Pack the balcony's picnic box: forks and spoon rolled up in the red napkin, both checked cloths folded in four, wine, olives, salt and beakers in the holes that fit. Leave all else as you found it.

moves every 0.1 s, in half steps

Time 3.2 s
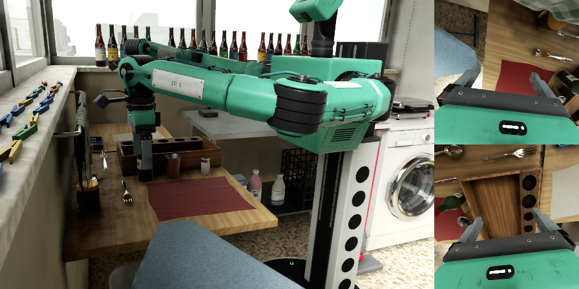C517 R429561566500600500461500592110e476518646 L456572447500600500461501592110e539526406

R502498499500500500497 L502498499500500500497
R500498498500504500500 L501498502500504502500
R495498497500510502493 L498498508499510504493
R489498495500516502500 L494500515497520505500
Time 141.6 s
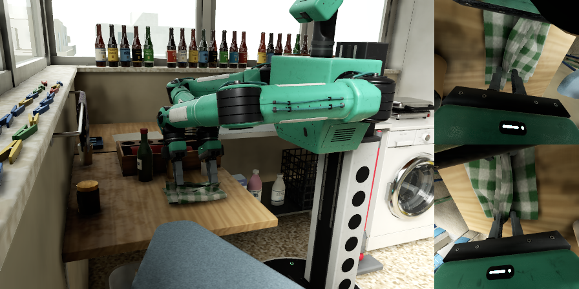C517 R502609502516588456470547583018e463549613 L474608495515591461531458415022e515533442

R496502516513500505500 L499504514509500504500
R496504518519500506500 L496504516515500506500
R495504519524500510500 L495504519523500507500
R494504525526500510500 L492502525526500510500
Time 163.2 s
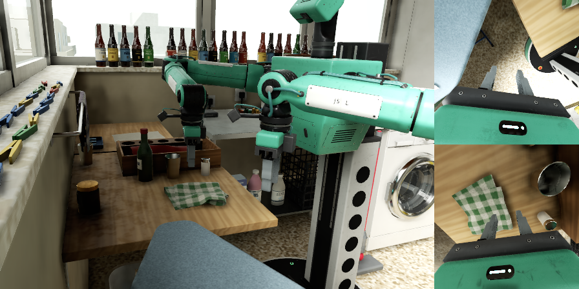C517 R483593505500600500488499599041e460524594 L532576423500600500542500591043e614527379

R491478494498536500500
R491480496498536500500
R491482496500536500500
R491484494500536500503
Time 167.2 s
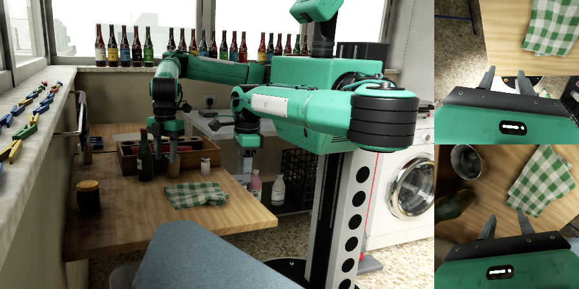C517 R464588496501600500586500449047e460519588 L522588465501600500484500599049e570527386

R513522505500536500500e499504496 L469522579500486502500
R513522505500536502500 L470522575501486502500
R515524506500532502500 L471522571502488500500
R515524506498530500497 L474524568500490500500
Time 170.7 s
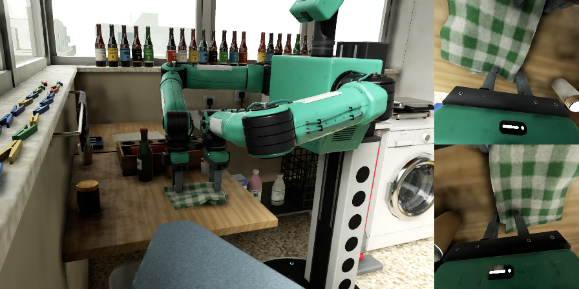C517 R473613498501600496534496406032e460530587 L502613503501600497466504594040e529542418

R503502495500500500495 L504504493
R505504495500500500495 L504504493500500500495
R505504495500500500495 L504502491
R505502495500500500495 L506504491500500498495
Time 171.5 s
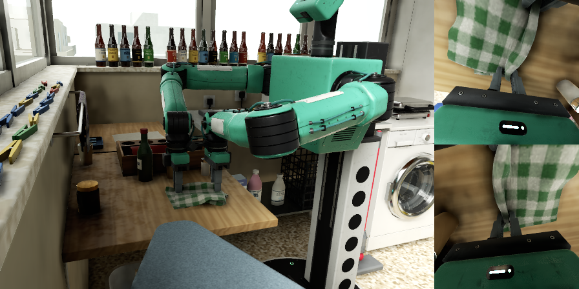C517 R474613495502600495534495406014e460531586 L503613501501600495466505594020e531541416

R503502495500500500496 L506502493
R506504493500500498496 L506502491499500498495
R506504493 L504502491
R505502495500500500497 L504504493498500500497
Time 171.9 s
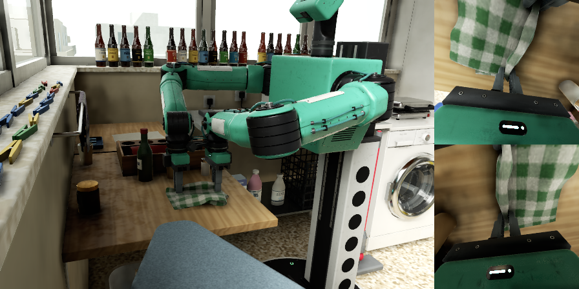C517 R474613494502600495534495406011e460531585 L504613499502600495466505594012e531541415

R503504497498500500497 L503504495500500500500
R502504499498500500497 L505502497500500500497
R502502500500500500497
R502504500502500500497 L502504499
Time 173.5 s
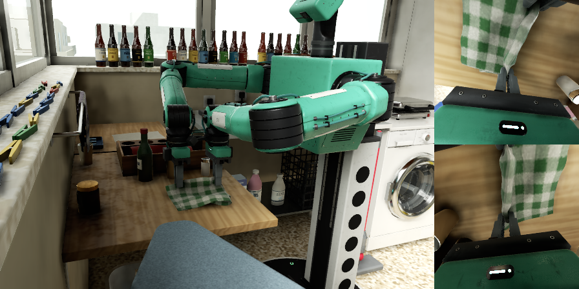C517 R475607493502600495534495406011e460528585 L504607498502600495466505594004e532537414

R510446494502500500500e502468490 L508446502502500500500e504472493
R510440494504500501500 L507438504503500503500
R514432493 L509432506503500503504
R515430495504500501500 L513432505502500500500
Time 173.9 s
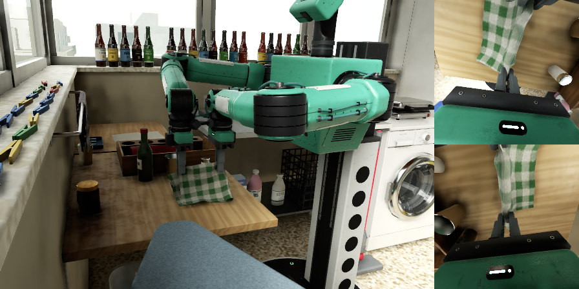C517 R477594491501600497534497406011e461521583 L506594499500600497466503594005e533531413

R514428501504500501500 L514428509504500501500
R513428507504500501500 L514430511504500501500
R513430515506500501500 L512430519506500501500
R511428523506500501500 L510430529506500501500
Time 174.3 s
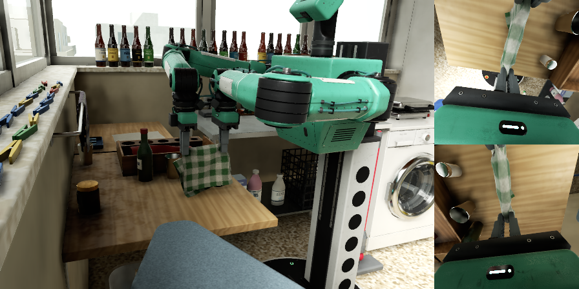C517 R479579493500600501534501406011e462512583 L508579502500600501466499594005e534524412

R511428531506500501500 L509428539506500501500e489458520
R512430538506500501500e509456525 L508430545506500501500
R510440535505500503500 L507440541
R506456528 L507458530504500501500
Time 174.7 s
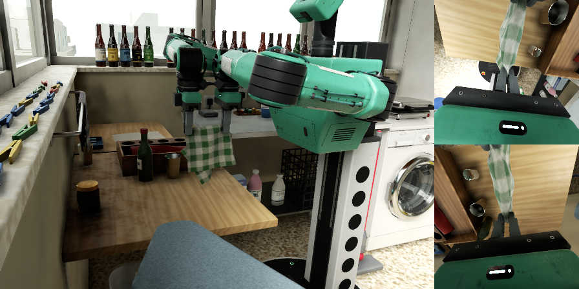C517 R481566500498600504534504406011e464503588 L509566510499600504466496594005e531515417

R505478513 L505478515
L501492504
hold
hold
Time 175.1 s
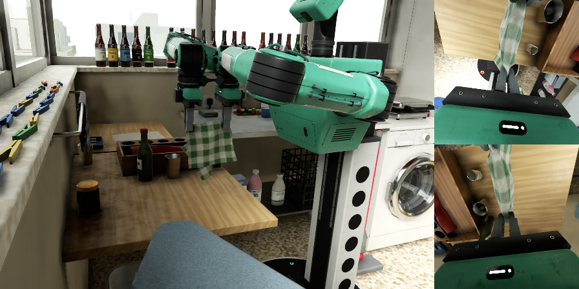C517 R481564501498600504534505406011e464502590 L509564511499600505466495594005e530514418

hold
hold
hold
hold
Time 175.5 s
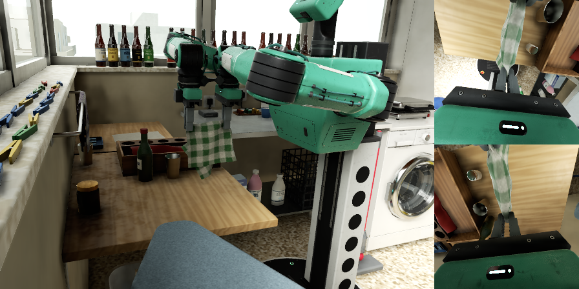C517 R481564501498600504534505406011e464502590 L509564511499600505466495594005e530514418

hold
R501498502
hold
hold
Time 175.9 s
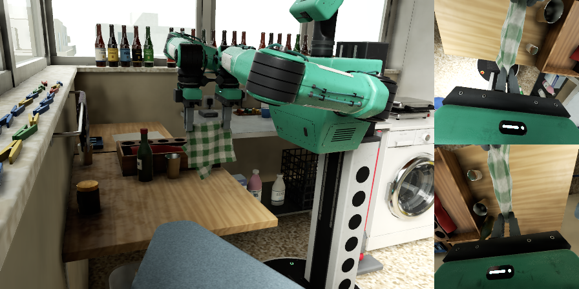C517 R481564501498600504534505406011e464502590 L509564511499600505466495594005e530514418

hold
hold
hold
hold
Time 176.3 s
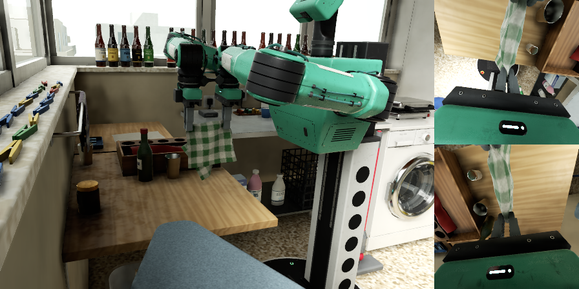C517 R481564501498600504534505406011e464502590 L509564511499600505466495594005e530514418

R498494518502500500500 L497494520501500502500
R493490539504500501500 L492490541503500503500
R487486567506500501500 L487486567505500503500
R480484586507500504500 L481484584508500502500
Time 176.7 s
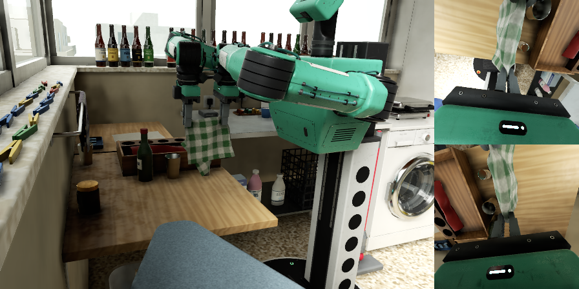C517 R478562511498600507534508406011e464501596 L507562521497600508466491594004e526513424

R474486593509500504500 L477486591509500504500
R472492592512500503500 L474492593509500504500
R473496590512500503500 L472496592511500505500
R471498592511500505500e516500573 L471498592511500505500
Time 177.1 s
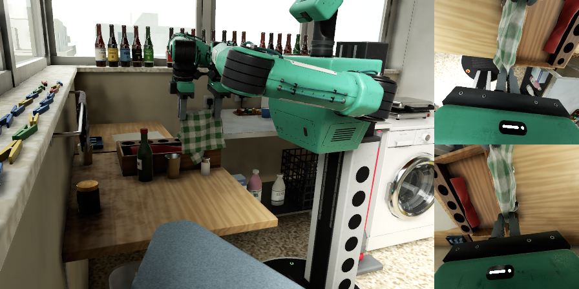C517 R472561530495599514534515407011e466502612 L501561540495599515466484593004e518513439

R468500593511500505500 L468500593511500505500
R468500593513500505500 L470500592513500505500
R471500588513500505500 L472502586513500505500
R473502580511500505500 L473502580513500505500e484508558
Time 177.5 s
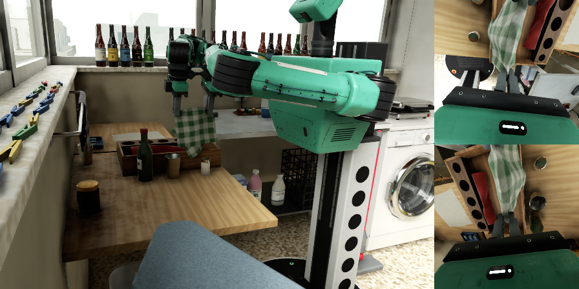C517 R465562549492597522533524409011e470503628 L494562559492597522467476591004e513516454

R475508574511500505500 L474508576511500505500e485514554
R475514574511500505500 L475512574511500505500e487518556
R475522570511500505500 L475522570511500505500
R478528567511500505500e517518541 L477528564511500505500
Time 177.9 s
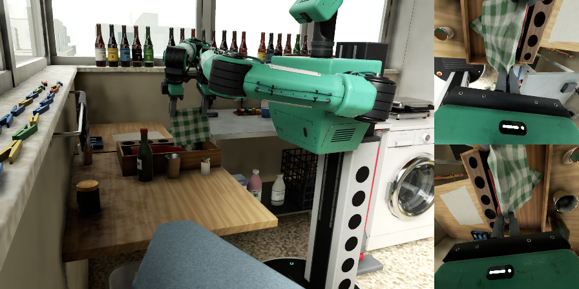C517 R460566565489595530532531411011e474506639 L488566575489595530468469589004e510518466

R481528555511500505500 L483530556511500505500
R486530544511500505500 L488530544511500505500
R490532535 L490532535
R492534527 L492534527
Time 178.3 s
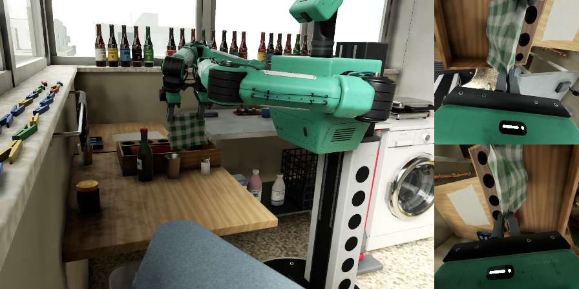C517 R456573574487593535532537413011e476510645 L485573584488593535469463587004e509524473

R495534519 L495534519
R497534512 L499534512
R502534500498500500500 L502532500
R507530489 L505530489498498500500
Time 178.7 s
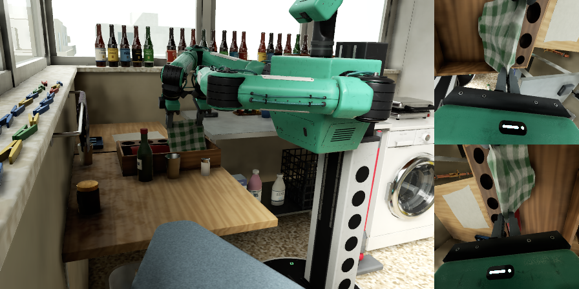C517 R456580576488593534532536412011e477514647 L484580586487593535469463587004e508528476

R509528479496500499500 L509528478496498499500
R511526472496500499500 L512526474496500499500
R513526470494500499500e487504478 L513526470496500499500e500506482
R513526470494500499500 L513528470495500497500e500506482
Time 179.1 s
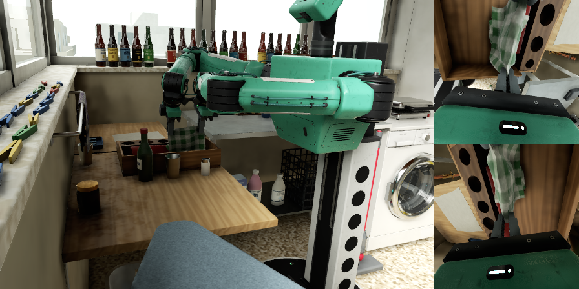C517 R457586571489594532532534411011e474515644 L486586581488594532468466588004e509530472

R514526468494500499500 L514528468495500497500
R514528468494500499500 L514528468494500499500
R514528468494500499500 L512526468494500499500
R513526470494500499500 L513526472494500499500
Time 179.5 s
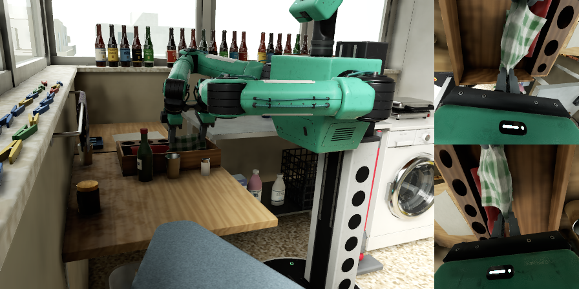C517 R460593564490596528532530410011e472517639 L488592574490596528467470590004e509532468

R512526474493500496500 L512528474494500499500
R510528476493500496500 L512528474494500499500
R510528476494500499500 L512528476493500496500
R510528476494500499500 L509530478493500496500
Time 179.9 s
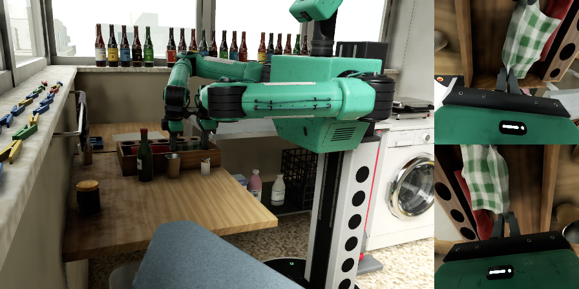C517 R462599559492597524533525409011e469520636 L490599569492597523467476591004e509534465

R509528479492500498500 L509528479494500499500
R508526481492500498500 L508526481494500499500e500506500
R510524484492500498500 L510524484492500498500e500502500
R508524483492500498500 L508522483493500496500e500502500
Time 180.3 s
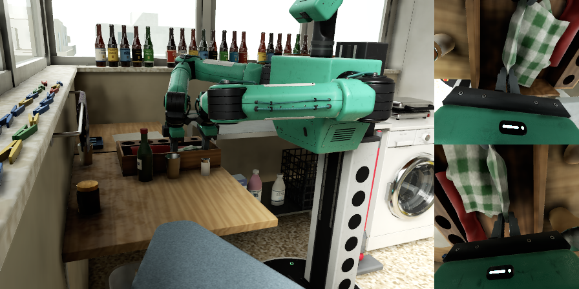C517 R463605556494598518533519408011e468524634 L491605566493598518466480592004e509535465

R508522485492500498500 L508522485493500496500e500504500
R508522485493500496500e497510495 L508522485492500498500e500506502
R507516489494500499500 L507516489494500499500
R504510491496500499500 L506512493496500499500
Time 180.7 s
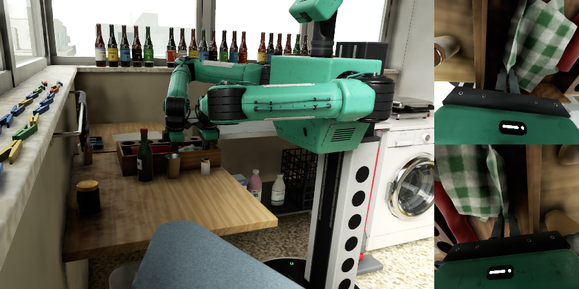C517 R464609553495599514533515407011e468526634 L492609563495599514466485593004e509536465

hold
R502500499 L502502499498500500500
hold
hold
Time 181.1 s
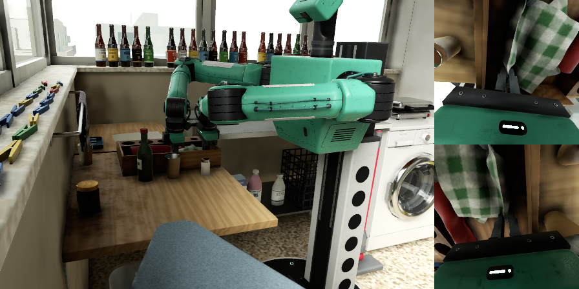C517 R464610553496599513534514407011e468526634 L492609563495599513466486593005e509536466

hold
hold
R502498499
R503498497
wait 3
R502496499498500500507
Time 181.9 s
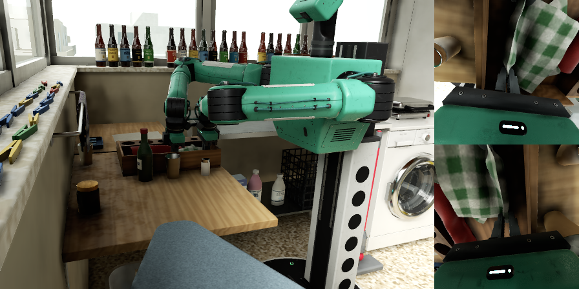C517 R464610552496599513534514407011e468527633 L492609563495599513466486593005e509536466

R502496499496500499513
R503494497492500498500
R503490495490500498500
R503482495491500496500
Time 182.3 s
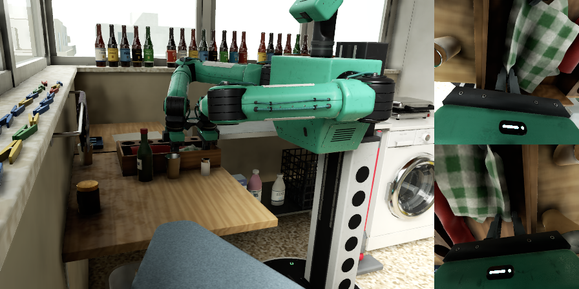C517 R464609552497600508534509406024e469527636 L492609563495599513466486593005e509536466

R505474495491498496500
R503466495490498498500
R501460496492500498505
R494454507494500499500
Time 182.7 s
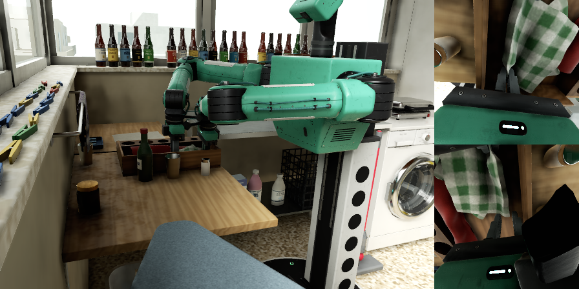C517 R464602551499600502534502406029e471525640 L492609563495599513466486593005e509536466

R486452517497500497503
R480454526
R474460531498500500503
R471470534e520486529
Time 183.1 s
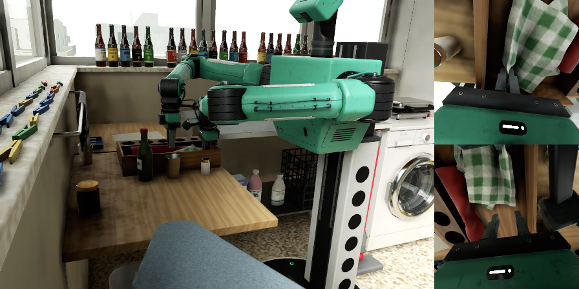C517 R460593556500600500535500406035e475523646 L492609563495599513466486593005e509536466

R469478536e518490527
R472486531
R478492524
R489496512
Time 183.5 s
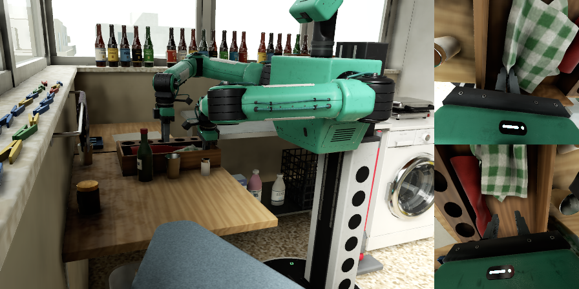C517 R454591562500600499535499406035e478522651 L492609563495599513466486593005e509536466

R497498503
hold
hold
R505512503502500500495
R508528508
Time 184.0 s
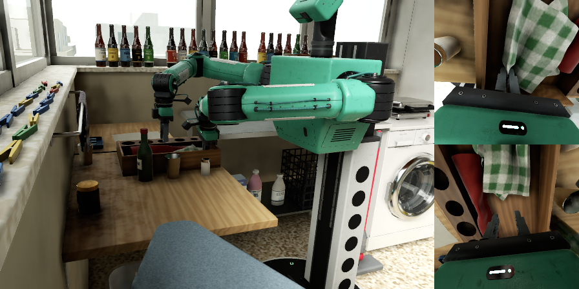C517 R453591563500600500535500406030e478522652 L492609563495599513466486593005e509536466

R512544511500502500495
R513552513
R512550511500500500495
R509544506
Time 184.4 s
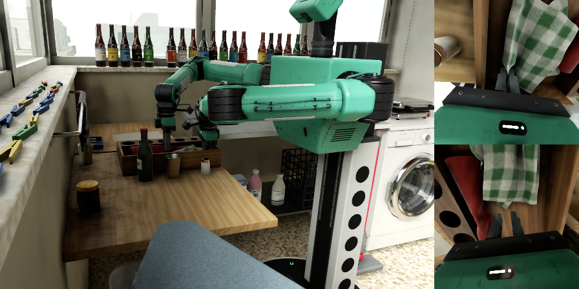C517 R455602566500600500534500406020e479526653 L492609563495599513466486593005e509536466

R505538503500500500495
R506534501
R504522501500500500495
R502514500
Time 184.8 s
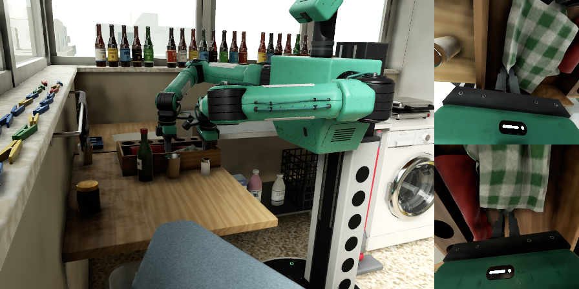C517 R456609566501600500534500406009e479529653 L492609563495599513466486593005e509536466

R502510500500500502497
R502510499
R502508499500500500497e496498493
R502504499
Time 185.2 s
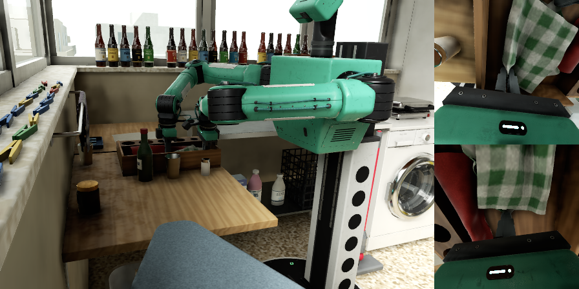C517 R456611566500600500534500406000e479530653 L492609563495599513466486593005e509536466

hold
R502504500
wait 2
R500502498
R499502496
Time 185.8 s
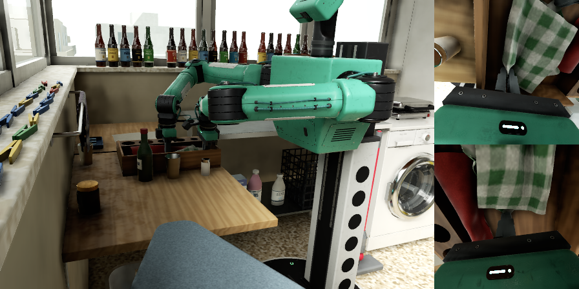C517 R456611566501600500534500406000e478529652 L492609563495599513466486593005e509536466

R496502489
R495500485
R496500483
R498498481
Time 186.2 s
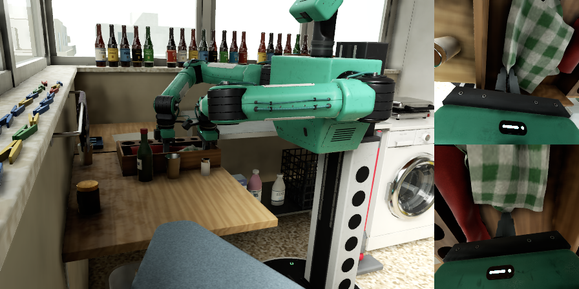C517 R455611563501600500534500406000e477529650 L492609563495599513466486593005e509536466

R499498477
R500500471
R503500470
R505498470
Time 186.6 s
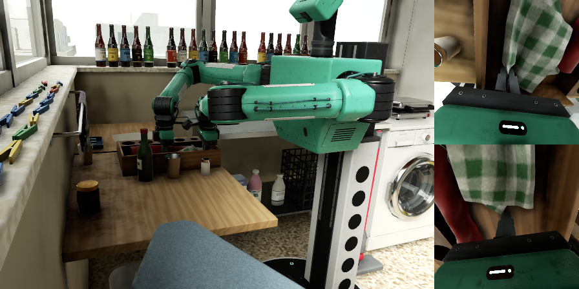C517 R455612558501600500534500406000e474529646 L492609563495599513466486593005e509536466

R505498470
R504498472
R506498473
R506498473
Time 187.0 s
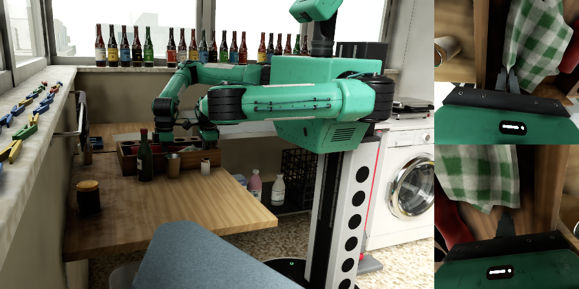C517 R455612552501600500534500406000e471530641 L492609563495599513466486593005e509536466

R506496473
R506498475
R507498479
R506498485e493494486
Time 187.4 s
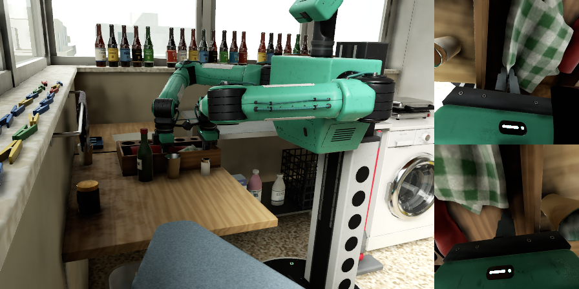C517 R456612548500600500534500406000e469530636 L492609563495599513466486593005e509536466

R504498491
hold
hold
hold
R501490504
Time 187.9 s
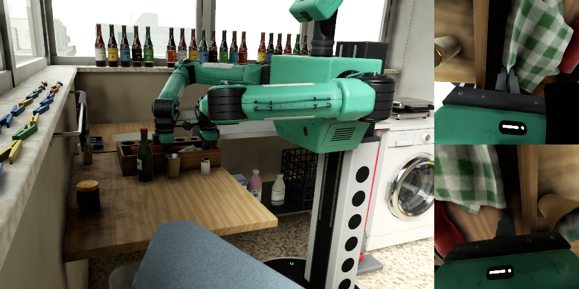C517 R456612547500600500534500406000e468529635 L492609563495599513466486593005e509536466

R498482508500500500510
R495474511500498500508
R495472513500496500500
R494476515500484500500
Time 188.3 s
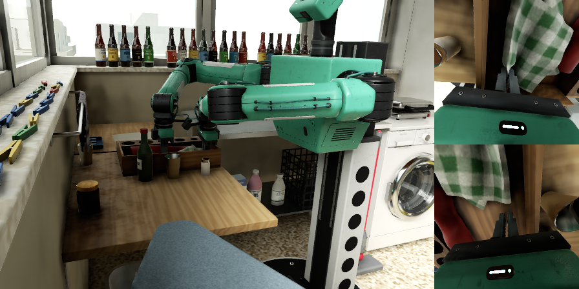C517 R455607550501600500536500407006e470528638 L492609563495599513466486593005e509536466

R496480516500472500506
R496482516500464500500
R496484516500462500508
R498486516500462498500
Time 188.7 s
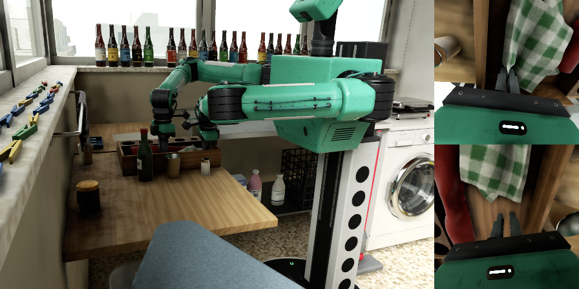C517 R454604553501600500559499419014e472527641 L492609563495599513466486593005e509536466

R501486515502462499503
R501488515502464500500
R499490514500464500503e506494510
R499492514500462498500e506492510
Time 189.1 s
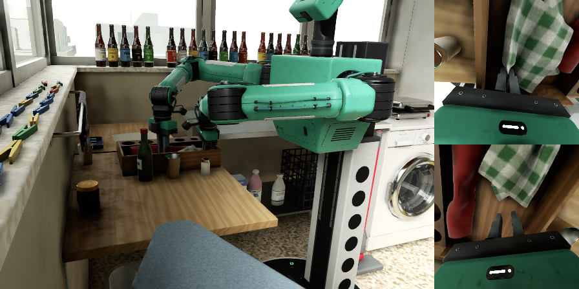C517 R453602556502600500578499438020e473526644 L492609563495599513466486593005e509536466

R501494513500462498500
R502498511500462498500
R502498509500464500503
R504500509500464500500
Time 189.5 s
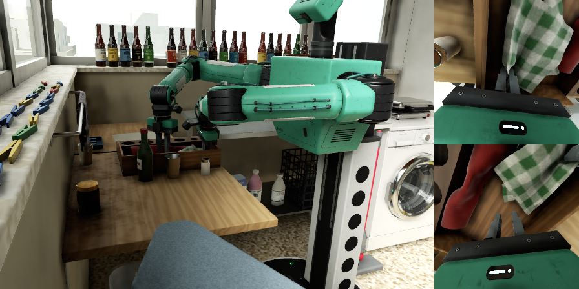C517 R453601558502600501592498461023e474525646 L492609563495599513466486593005e509537466

R504500509499462498500
R504502509499462498500
R504504509500464498500
R506506510500464498500
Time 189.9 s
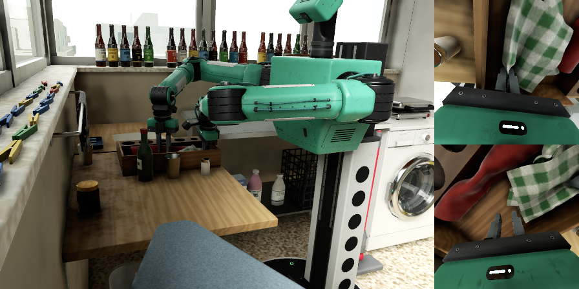C517 R453602560504600501599496487023e475526647 L492609563495599513466486593005e509537466

R506506510500462498504e501498502
R508506510499462498500
R508508508499464498500
R508512508500464498500
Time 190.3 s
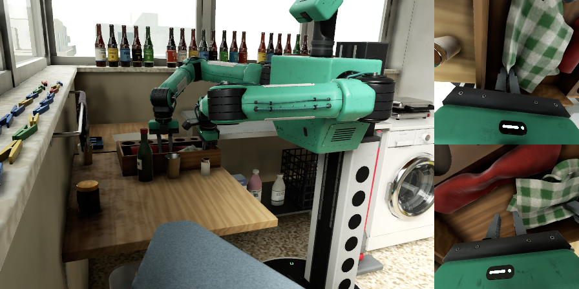C517 R455604563505600501599495515027e476527649 L492609563495599513466486593005e509536466

R507512506500464498500
R507510504500470498500
R505508503500478500503
hold
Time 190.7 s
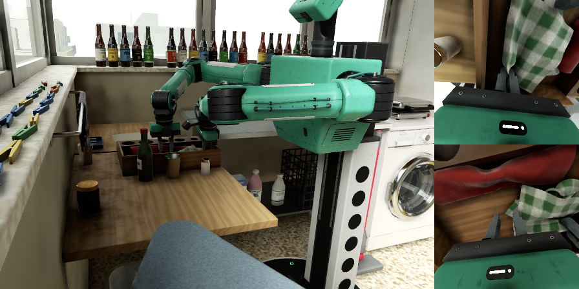C517 R455607564506600502594494534030e476528649 L492609563495599513466486593005e509536466

hold
R502498499500500500500
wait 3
R502510499
R503520497
